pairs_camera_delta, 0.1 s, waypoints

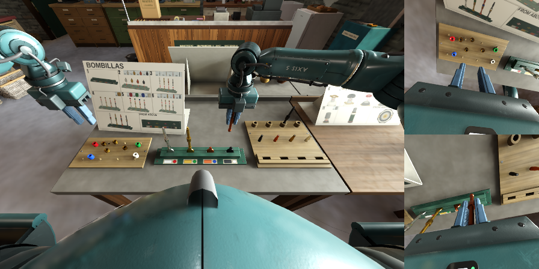R 107 -51 488, 0 64 77, 100 1 -1, 15. L -377 -46 434, -1 64 77, 100 0 0, 30. Base. Head 0 50. Camera 492, 0 -64 -77

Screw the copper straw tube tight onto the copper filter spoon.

R: position x=-41 y=+27 z=-15 rotation rx=-0.4 ry=+0.0 rz=+0.4 grip=-7 | L: position x=+0 y=+0 z=+0 rotation rx=+0.0 ry=+0.2 rz=-0.2 | base forward=+0 left=+0 turn_left=+0.0 | head pan=+0.0 tilt=-0.2
